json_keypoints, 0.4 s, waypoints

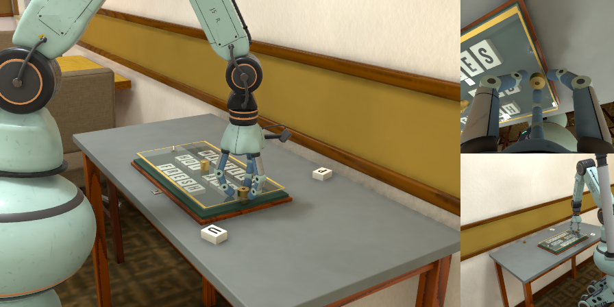R 307 -237 49, 0 0 -100, -91 -41 0, 37, tips 0 -26 146, 23 13 147, -23 13 147. Base. Camera -435 -941 498, 66 67 -34, 71 -71 0
{"arm": {"points": [306.9, -236.2, 168.7, 333.1, -225.0, 48.7, 281.2, -248.1, 48.7], "thumb": [0.0, -26.1, 146.3], "index": [23.4, 13.3, 146.8], "middle": [-22.6, 13.2, 146.5]}, "base": [0.0, 0.0, 0.000]}

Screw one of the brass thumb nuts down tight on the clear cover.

{"arm": {"points": [306.7, -236.4, 168.7, 313.5, -208.8, 48.6, 300.9, -264.3, 48.7], "thumb": [0.0, -26.2, 146.2], "index": [23.4, 13.5, 146.8], "middle": [-22.8, 13.2, 146.5]}, "base": [0.0, 0.1, 0.000]}
